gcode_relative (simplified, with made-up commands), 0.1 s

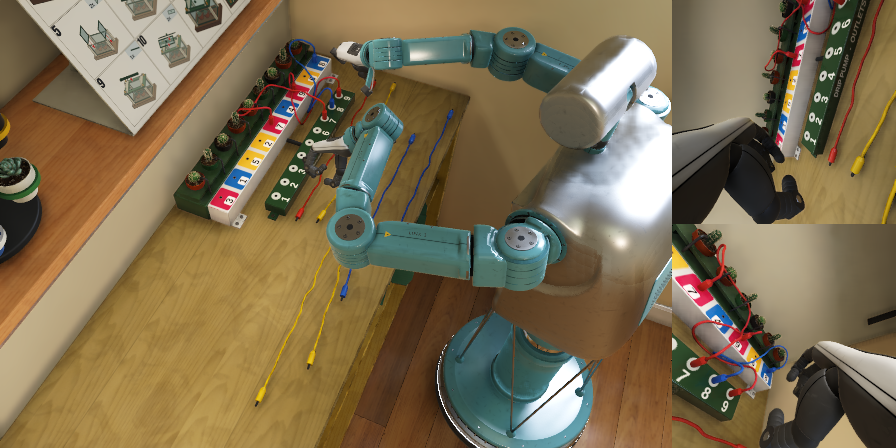R 751 -79 973, 23 -39 -89, 97 9 21, 27, tips 16 18 106, 16 76 107, 6 44 74. L 579 242 938, -7 54 -84, -99 -13 0, 11, tips 18 -28 106, 17 -66 107, 6 -43 74. Base. Camera -50 894 2035, 39 -44 -81, -75 -66 0

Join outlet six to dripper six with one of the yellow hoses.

T1 G91 G1 X0.0 Y0.0 Z0.0 A0.0 B0.0 C0.0 S27.3
T2 G91 G1 X0.0 Y0.0 Z0.0 A0.0 B0.0 C0.0 S11.4
